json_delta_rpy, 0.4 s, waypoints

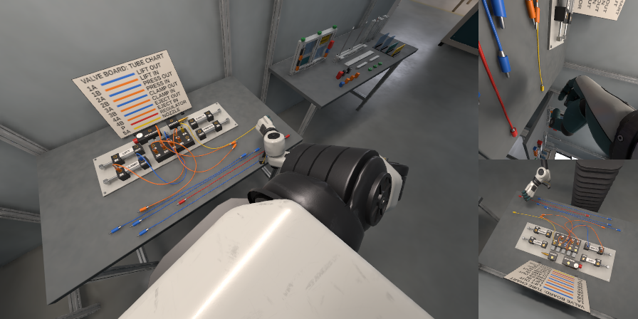R 300 -527 101, 6 -84 -54, 100 7 -1, 10, tips 18 29 107, 18 64 108, 7 43 74, -10 40 66, -21 39 60. Base. Head -45 60. Camera 37 -52 695, 35 -35 -87, -71 -71 0

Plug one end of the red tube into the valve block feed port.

{"arm": {"position": {"x": -63.1, "y": -87.0, "z": -66.8}, "rotation": {"roll": 17.3, "pitch": 0.5, "yaw": -11.2}, "grip": 0.11, "thumb": {"thumb_x": 0.0, "thumb_y": -0.1, "thumb_z": 0.0}, "index": {"index_x": 0.0, "index_y": -0.2, "index_z": 0.0}, "middle": {"middle_x": 0.0, "middle_y": 0.3, "middle_z": -0.7}, "ring": {"ring_x": 0.1, "ring_y": 0.3, "ring_z": -0.3}, "little": {"little_x": 0.4, "little_y": -0.8, "little_z": -0.8}}}
